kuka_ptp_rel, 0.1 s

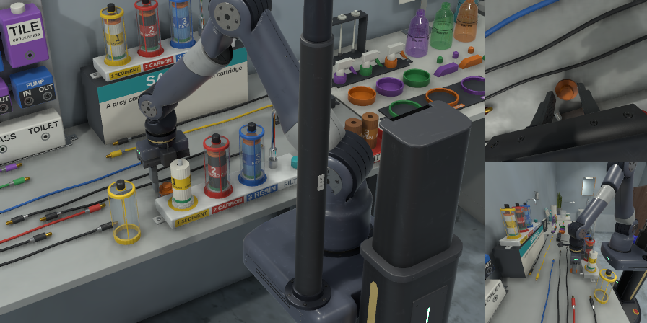R joints -30 41 95 0 44 -145, 433 212 822, 0 0 -100, -9 -100 0, 41. Torso joints 461. Base. Camera -965 821 1949, 70 -41 -58, -52 -86 -2

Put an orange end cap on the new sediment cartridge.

PTP_REL {A1 -0.01, A2 0.07, A3 -0.13, A4 0.00, A5 0.07, A6 0.01}
